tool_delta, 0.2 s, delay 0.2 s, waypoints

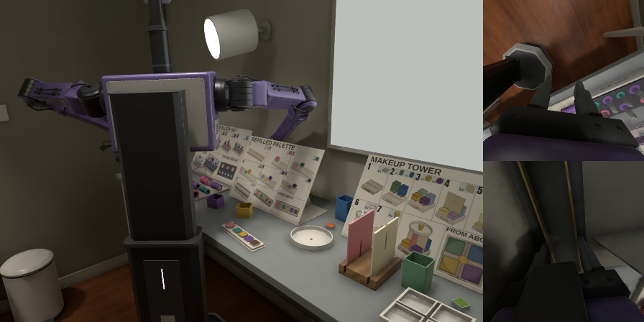R 152 551 1482, 2 100 1, -77 2 -63, 56. L -531 439 1369, 0 100 0, 3 0 100, 44. Base. Camera 570, -1 28 96, 100 4 0

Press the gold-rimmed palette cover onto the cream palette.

R500499460500500500490 L500500500500500501500 B500500500
